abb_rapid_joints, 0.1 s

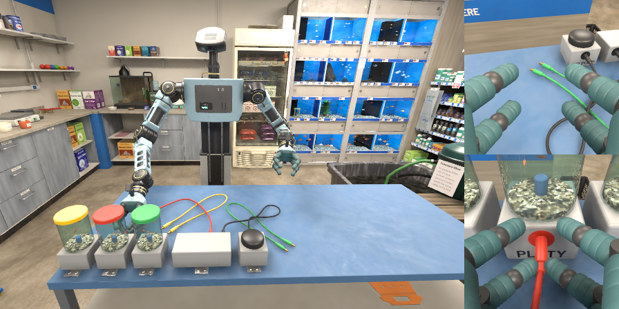R joints 29 28 -41 61 148 17 -12, 686 -277 917, 94 0 -35, 0 -100 0, 24, tips 19 -20 131, 19 20 131, -19 9 127, -19 -10 127. L joints -27 37 10 124 34 -25 93, 495 309 1045, 93 -19 -32, -20 -98 0, 36, tips 19 26 131, 19 -26 131, -19 -26 131, -19 26 131. Torso joints 820. Base. Camera 1287 53 1411, -93 4 -35, 4 100 1
T_ROB_R: MoveAbsJ [29.0,27.8,-41.4,61.2,148.2,16.9,-11.8], vmax, fine, tool0;
T_ROB_R: g_MoveTo 24.1;
T_ROB_R: Set_thumb [18.6,-20.4,130.9];
T_ROB_R: Set_index [18.6,19.9,131.2];
T_ROB_R: Set_middle [-18.6,8.9,126.6];
T_ROB_R: Set_ring [-18.6,-10.1,126.8];
T_ROB_L: MoveAbsJ [-26.5,36.7,9.5,124.1,34.3,-25.4,93.0], vmax, fine, tool0;
T_ROB_L: g_MoveTo 35.9;
T_ROB_L: Set_thumb [18.6,26.0,131.0];
T_ROB_L: Set_index [18.6,-26.1,130.9];
T_ROB_L: Set_middle [-18.6,-26.4,131.2];
T_ROB_L: Set_ring [-18.6,26.2,131.2];
Set_torso [820.0];
Set_base [0.0,0.0,0.0];

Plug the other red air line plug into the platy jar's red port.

T_ROB_R: MoveAbsJ [26.7,27.8,-38.9,63.7,144.8,17.0,-10.5], vmax, fine, tool0;
T_ROB_R: g_MoveTo 24.2;
T_ROB_R: Set_thumb [18.6,-20.0,130.8];
T_ROB_R: Set_index [18.6,20.0,131.1];
T_ROB_R: Set_middle [-18.6,-14.6,114.5];
T_ROB_R: Set_ring [-18.6,13.8,114.9];
T_ROB_L: MoveAbsJ [-26.1,36.7,9.3,123.9,34.3,-25.6,93.0], vmax, fine, tool0;
T_ROB_L: g_MoveTo 35.8;
T_ROB_L: Set_thumb [18.6,25.6,130.9];
T_ROB_L: Set_index [18.6,-25.7,130.8];
T_ROB_L: Set_middle [-18.6,-26.9,131.1];
T_ROB_L: Set_ring [-18.6,26.3,131.2];
Set_base [0.5,0.0,0.1];
